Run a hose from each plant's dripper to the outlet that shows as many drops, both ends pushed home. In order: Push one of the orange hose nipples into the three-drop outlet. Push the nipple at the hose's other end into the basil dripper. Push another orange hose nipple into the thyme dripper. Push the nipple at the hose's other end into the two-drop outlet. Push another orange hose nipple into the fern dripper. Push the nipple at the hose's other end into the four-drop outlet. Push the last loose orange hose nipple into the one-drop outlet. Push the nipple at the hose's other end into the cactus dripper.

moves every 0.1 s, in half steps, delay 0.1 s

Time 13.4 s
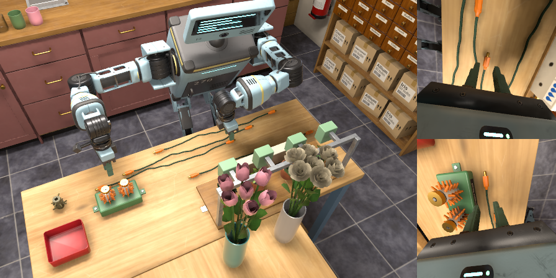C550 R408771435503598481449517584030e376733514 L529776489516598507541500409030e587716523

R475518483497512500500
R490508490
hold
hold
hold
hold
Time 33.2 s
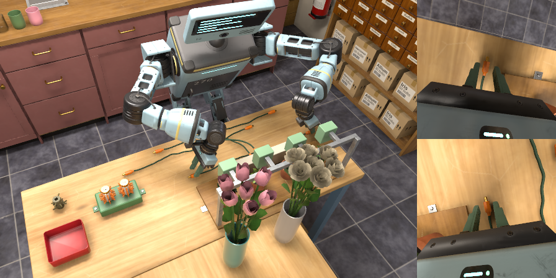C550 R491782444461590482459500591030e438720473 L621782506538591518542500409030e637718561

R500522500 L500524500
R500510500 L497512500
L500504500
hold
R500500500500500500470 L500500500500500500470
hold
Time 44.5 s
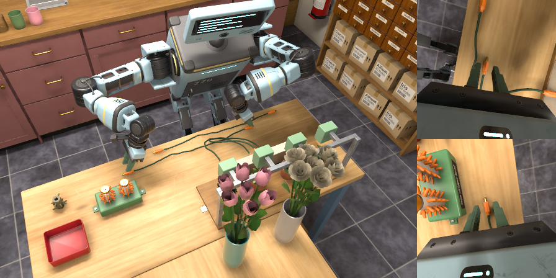C550 R423779447462591481455500589030e383729503 L552779511538591519545500411026e599709529

R501538498 L503536500e499514494
R500524500 L500524500
R500512500 L500512500
R500504500
hold
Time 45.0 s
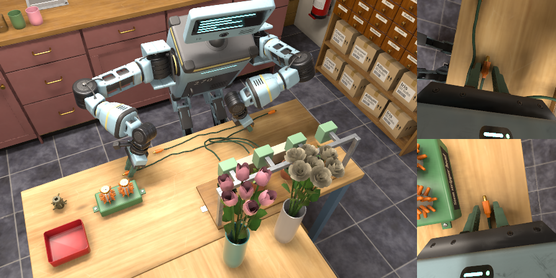C550 R424787447462591481456500590030e383731502 L552787511538591519546500411026e599712528

R499500502500500500470 L500498500500500500474
hold
R500500500
hold
hold
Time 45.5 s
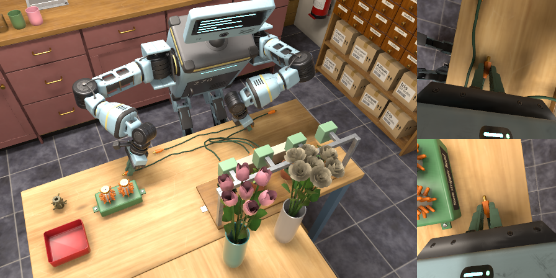C550 R424787447462591481456500590014e383731503 L552787511538591519546500411014e599712528

hold
R502486501500498500500 L500490500500502500500
R504468501500496500500 L500476500500504500500
R512440504500488500500 L502456497500512500500
R521418508500478500500 L506438495500520500500
R534408514500470500500e500476503 L509428494500526500500
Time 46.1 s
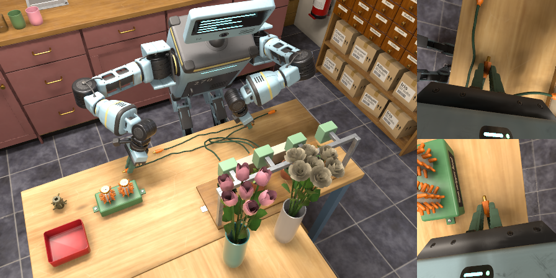C550 R425780447463591480452500588014e383730503 L553781511539591518542500409014e599710529

R545408519502464501500e509470494 L513426492500532500500
R559412524502462501500e516464487 L515426489500534500500
R570420529500464500500 L518428488500536500500
R578432535500464500500 L522430489500536500500
R586444538500462500500 L529430486500534500500
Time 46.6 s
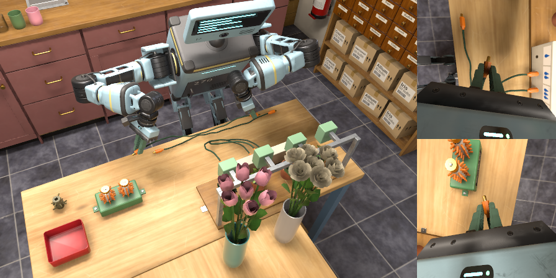C550 R439756453471591469427500568014e386721501 L556761508541591505513500401014e603700535

R593456541500462500500 L536434484500534500500
R598464541503464500500e551452469 L540440481500536500500e532478537
R601474541503464500500e556452468 L548448480501536498500
R603484540501464498500e562458467 L553454476501536498500
R605496542500462500500e567464466 L561466472500536500500
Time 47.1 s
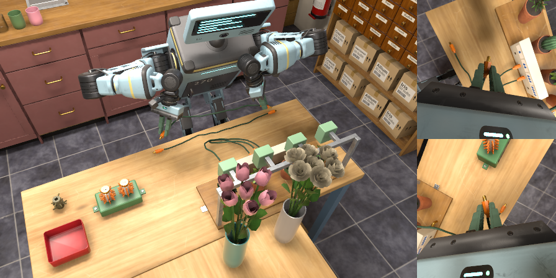C550 R461745463482591462409499542014e398710493 L565746504541591493483500401014e612694545

R606502540500462500500e569468468 L563478469500534500500
R609508537501462498500e575474469 L565486467500534500500
R608516534501464498500e578480469 L566494465500536500500
R606526530501464498500e581488471 L565502463500536500500
R605532527501462498500 L564506461500536500500
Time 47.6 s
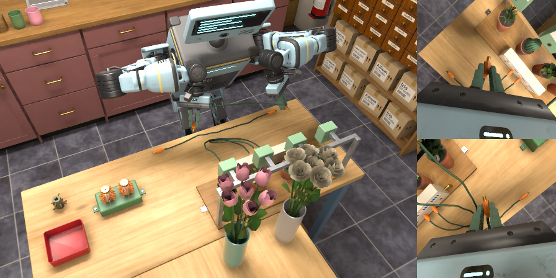C550 R493745474498591458400499504014e419701484 L583738496536591479449500414014e624698554

R602540522501462498500 L562510460500536500500
R600546514498462499500 L561510457498536499500
R594558502500464500500e571524479 L557512457498536499500
R585566491501468498500 L551514458500536500500
R568572469501476498500 L544512462500534500500
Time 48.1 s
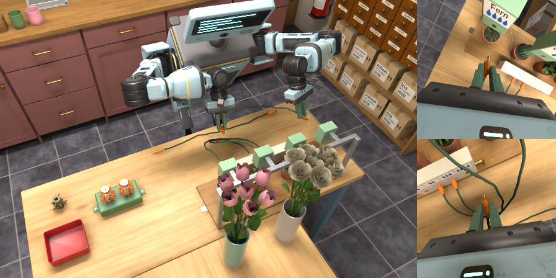C550 R521757479512591460405499470014e441704477 L601741485527591468423500436014e633706561

R553576452498484499500 L535508468500530500500
R537572443498492499500 L523506477500524500500
R527564443 L512504486500516500500
R516546455 L505500493
R509528472
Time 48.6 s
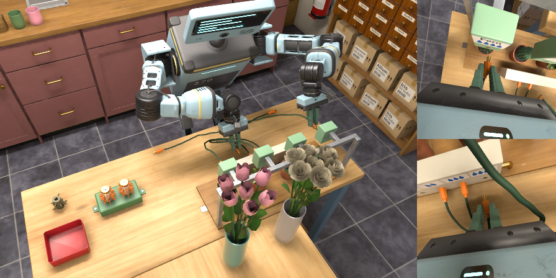C550 R535776467518591462410500457014e451717473 L609743477518591463410500457014e636711563

R504512488 L499500502
hold
hold
hold
R498500499
hold
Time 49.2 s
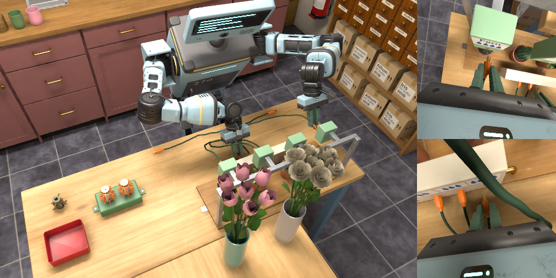C550 R537780464518590461410500457014e452719472 L609743477517591462410500457014e636711563

hold
R497498491 L506498499
R495498482 L511498495
R498498482 L511498495498498499500
R500498483500502500500 L509500494
R503498485 L509500491
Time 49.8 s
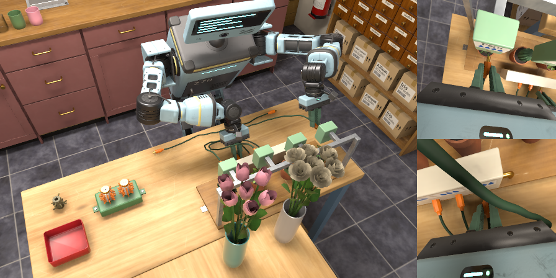C550 R536779461518591461410500457014e450719472 L611743476518591462410500457014e636711563

R505500486 L508500489
R508500486 L506500487
R508500486 L506500485
R507500483498500499500 L507500483498500499500
R509500477 L508498481
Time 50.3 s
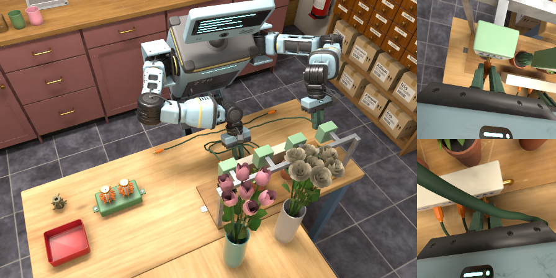C550 R537779457518591462409500458014e451720472 L613743474518591462410500456014e635712561

R513500470495500497500 L508498481
R514498466492500497500e506492502
R515498461491500496500e506492502
R516498463491500496500e504498501
R515498461490500493500e503502500
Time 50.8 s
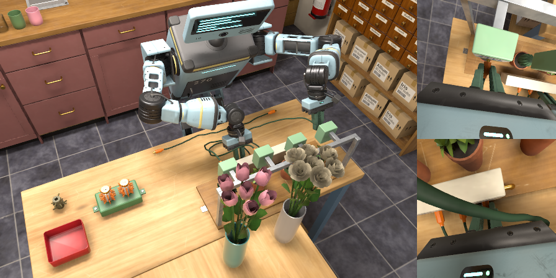C550 R538779455517590461409499458014e453719472 L613743473518591463410500456014e634712560

R514498466492500494500e498506499 L506498485
R505500482498500496500e496502499 L509498477494500498500e497492500
R500502497501500498500 L516498467491500496500e497494498
R497502500 L517496461489500495500
L519496462486500495500
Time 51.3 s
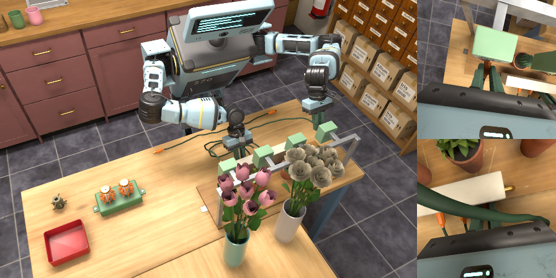C550 R539779454518590461409500458014e453719472 L613743472518591463410501456014e634711560

L517496465
L516496470
L509496484494500498500
L501498498497500500500
R497502500503500502500 L499498502498500499500
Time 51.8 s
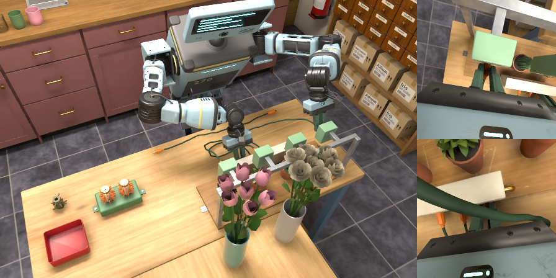C550 R539779454519590460409500458014e452719472 L614743471519591462410500456014e634711559

R496502502 L498498503500500500500
hold
hold
R496502502502502501516 L498498503500500500516
hold
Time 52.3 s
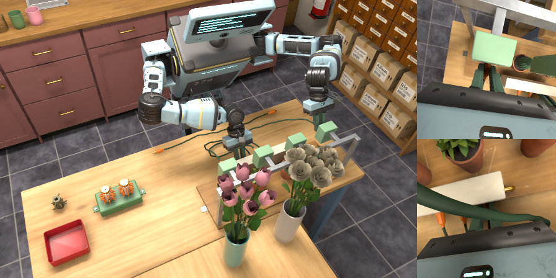C550 R539779454519590461409500458014e452719472 L614743471519591462410500456015e634711560

L499498502
hold
R500498500 L500500500
R495490507 L497492505
R490480518 L494482513500496500500
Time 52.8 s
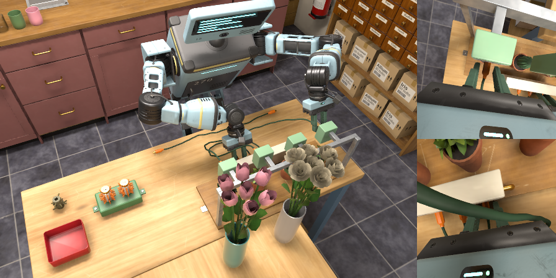C550 R538779455518591462409500458030e452719472 L614743471519591462410500456030e634711560

R484464533 L485476529500488500500
R478450546 L477476543500480500500
R475440553 L473484552500472500500
R473438557 L472500558500466500500
R469440554500502500500 L470510560500464500500
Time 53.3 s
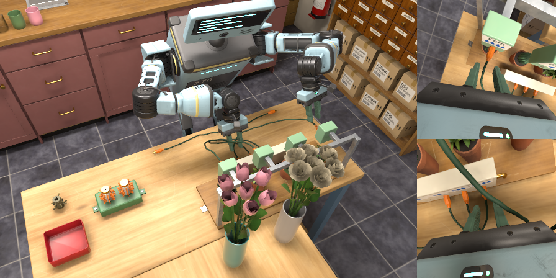C550 R533766466518590461409500458030e448713474 L608738482525590466419500441030e635707563

R467446550502506501500 L470518560500462500500e500488510
R459458542502514501500 L470522560499462502500
R449470535503524502500 L472526558500462503500
R439482528503532502500e474474513 L473530557502462501500
R436490521503536502500 L474534555500462500500
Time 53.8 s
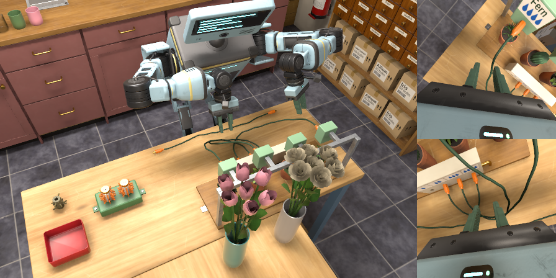C550 R521755478512591461404500471030e442704477 L600744498535591476444500417030e635705565

R433496516506536502500 L474536555500462500500
R430502512506536502500 L473540552502462501500
R429506507504538501500 L475540551502462501500e492498487
R431512505504538501500 L476540552500462500500
R433516502504538501500 L475542553500462500500e492496490
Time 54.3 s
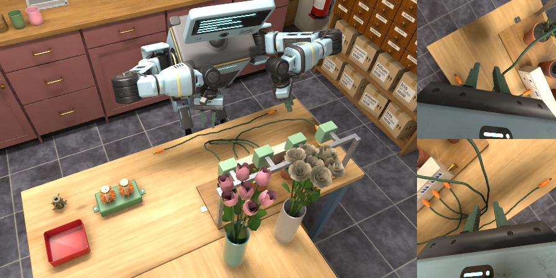C550 R503755482498593463400501506030e431702479 L593754512541590490477500403030e633706562

R432520499504536501500e450510512 L476544552502462501500e487486491
R433522495504536501500 L476542549500462500500e488486489
R434522493504538498500 L475542551499462502500e490500486
R437526493504538498500 L476546552499462502500e494512484
R438528491503536500500 L477544550502462501500e494510484
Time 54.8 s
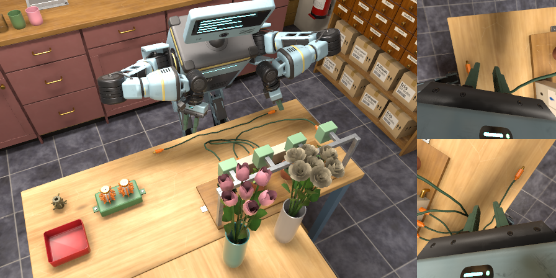C550 R484761481487594469408501540030e417706483 L586766526542591505512499401030e631704559

R439528489504536501500 L478540546502464501500
R438528488504536498500 L480536540500468500500
R439528489504536498500 L485524529500476500500
R439528489504538498500 L490514518500484500500
R439528489502538497500 L496508509500492500500
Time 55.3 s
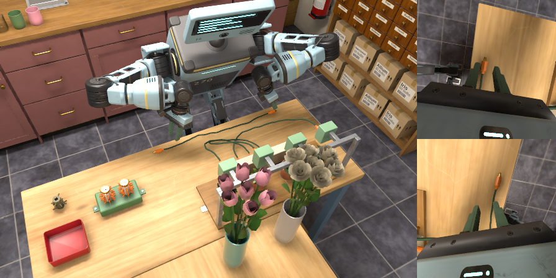C550 R468768478480596479427500569030e403714487 L581775536539590517540500408030e629707555

R441528490502536497500
R445524491501534498500
R451520493501532498500
R466514496501524498500
R480508498501516498500
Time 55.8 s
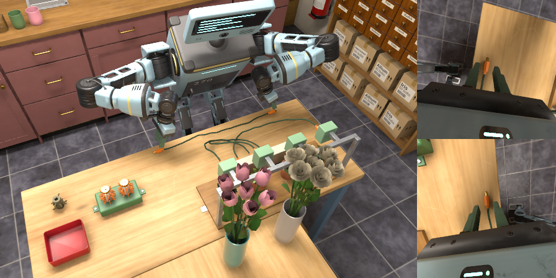C550 R453775476477597488453500588030e391723496 L581776537539590517542500409030e629707554

R491504499500508500500
hold
hold
hold
hold
R504514498e501494498 L501514498500498500500
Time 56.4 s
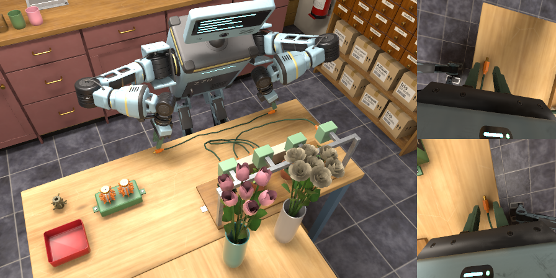C550 R451776476476597489458500591030e389724497 L581776537539590517542500409030e629707554

R505530496 L504528498500496503500
R505540496 L504540498
R506544499500502500500 L503544500
R503538500 L500538500
R500524500 L500524500
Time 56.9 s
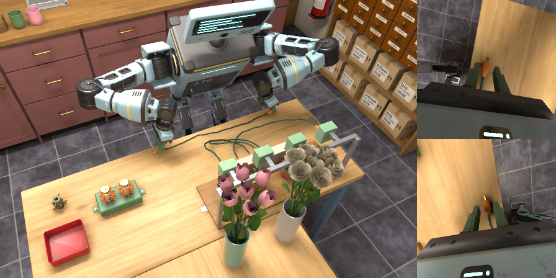C550 R452784475476597489458500591030e390725496 L582783537538591519544500410030e630712553

R500512500 L500512500
hold
hold
R500498500500500500470 L500498500500498500470
hold
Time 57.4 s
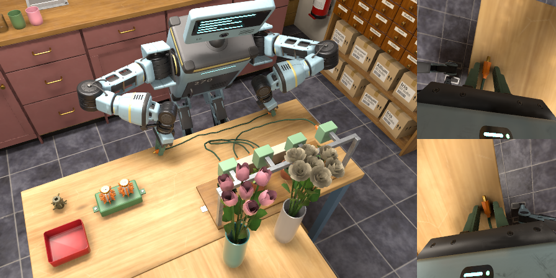C550 R452787475476597489458500591030e390726495 L582787537538591518543500410030e630715552

L500500500500500500500
hold
hold
hold
hold
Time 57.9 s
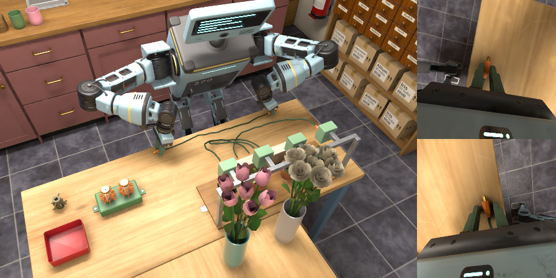C550 R452787475476597489458500591025e390726495 L582787537538591519544500410014e630715552

hold
hold
hold
R501488498500498500500 L501488498500502500500
R504470498498494499500 L500474497500506500500e498480506
R507444497497486498500 L499454494500512500500e498468510
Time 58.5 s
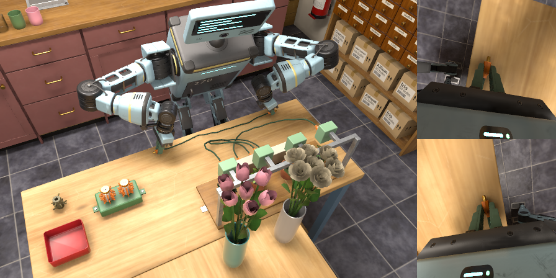C550 R452787475476597489458500591014e390726495 L582786537538591519544500410014e630714552

R512424496497478498500 L498440489500522500500e494462513
R519412494497470498500 L497434483500530500500e492458514
R525408493497466498500 L496434478500536500500
R533408491497464498500 L495434469500538500500
R543412491497462498500 L494438464500538500500
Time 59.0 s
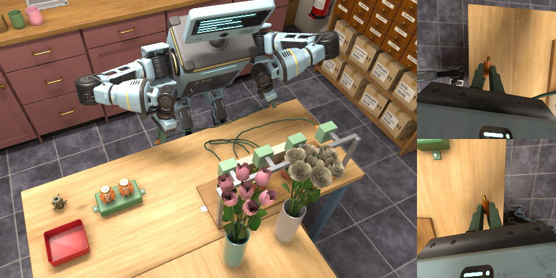C550 R457766474482597481439504579014e391719496 L581770533540591509522500402014e629704556

R552416488496462495500e532452488 L491444457500536500500
R560422488496462495500 L490450452500536500500
R570432488496462495500 L488460443498538499500
R578442486496462495500 L489470436498538499500
R586452482499462494500 L488486430500538500500e485498482
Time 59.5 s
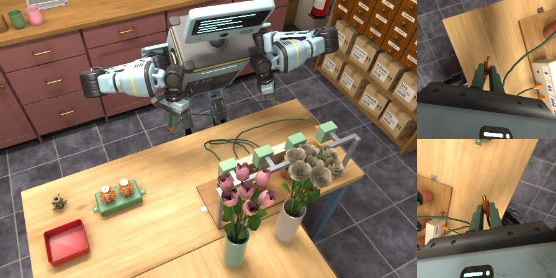C550 R471743471494596474415509552014e400708492 L579755521541591494487500401014e626699555

R591462481499464494500 L488500430500538500500
R595474479497464493500 L488514430500538500500
R596482477497462493500e563484476 L488524433499538502500
R598488475500462493500e565488477 L490534437499538502500
R599494474500462493500e565496477 L491542443500538500500
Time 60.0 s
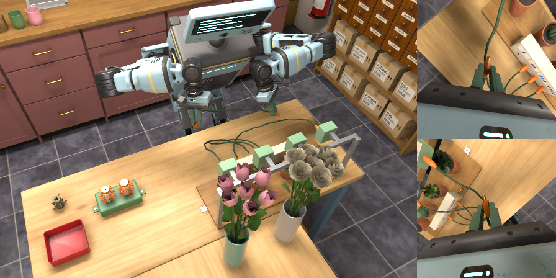C550 R496734465509596472403514519014e417701485 L575756502537591481453500412014e623702549

R597498470499462492500 L491548447500538500500
R593502468500462493500 L493552451499538502500
R592502466500462493500 L493554454499538502500
R588502464500464493500 L494554459499538502500
R577502466499466494500 L496550468500536500500
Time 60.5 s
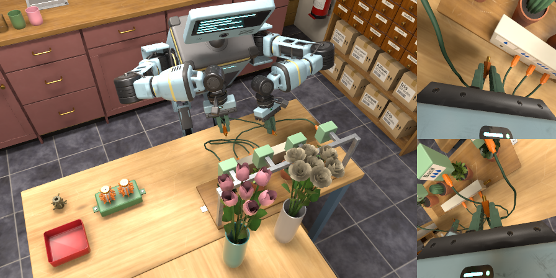C550 R522733457524595479403520483014e436702479 L573769488527591469425500434014e623712545

R562500470501466496500 L496542475500534500500
R541500480501474496500 L497528483499526502500
R524500487501484496500 L497516491499516502500
R511500495 L498506496
hold
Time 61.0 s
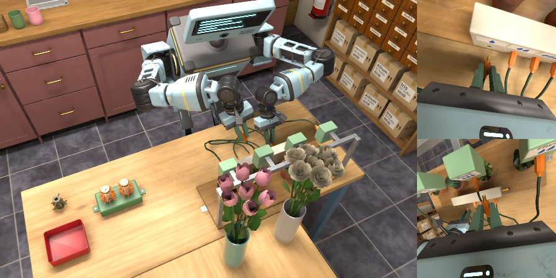C550 R537733450532594487412524459014e449706476 L573779481517591463410499456014e625719545

R500500500500500500500 L500500500500500500500
hold
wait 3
L505498496e497490500
L511498491e499492502
L512498489500498497500
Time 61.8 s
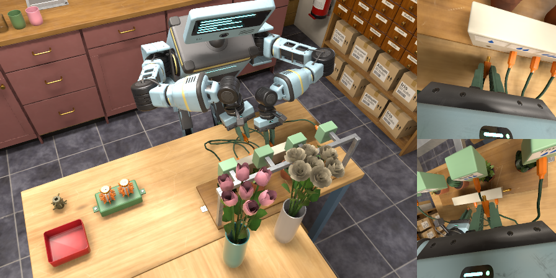C550 R538733450532594487412525459014e449706476 L573779481517591463410500457014e625718545

L512500489
L508498489
L506498487
L506500487
L508500486
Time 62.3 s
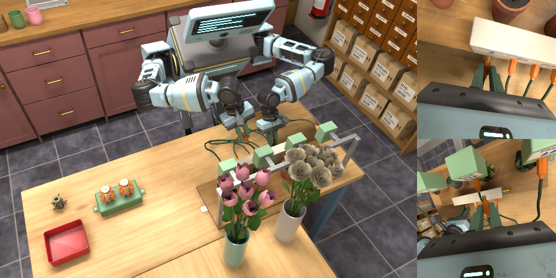C550 R538733450532594487412525459014e449706476 L575779478519591463410501456014e625718545

L506500485
L509498480496500499500
L512498472494500498500
L516498467492500497500
L518496464489500495500
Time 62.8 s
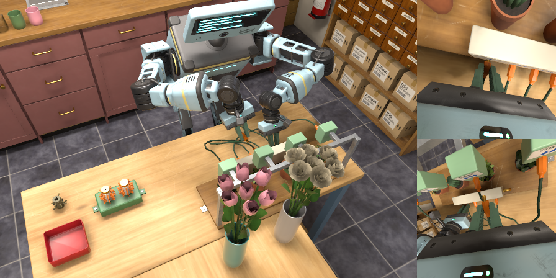C550 R537733451532594487412525459014e449706476 L577779475518591463410501456014e625719544

L517496461488500496500
L518496464488500496500
L516496467
L509496480492500497500
L503498495497500500500
